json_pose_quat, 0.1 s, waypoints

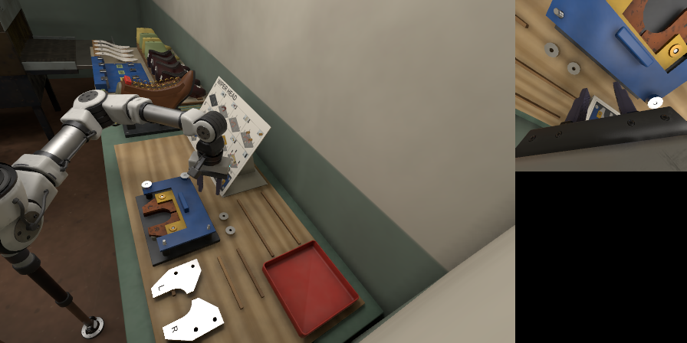R 681 70 103, 0 0 -100, -87 50 0, 44. Base. Camera 533 -443 649, 39 65 -65, 91 -40 15
{"arm": {"position": [0.681, 0.070, 0.103], "rotation": [0.000, -0.499, 0.866, -0.001], "gripper": 0.044}, "base": [0.000, 0.000, 0.000]}

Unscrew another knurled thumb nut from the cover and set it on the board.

{"arm": {"position": [0.670, 0.090, 0.105], "rotation": [0.000, -0.366, 0.931, 0.002]}, "base": [-0.001, 0.000, 0.000]}
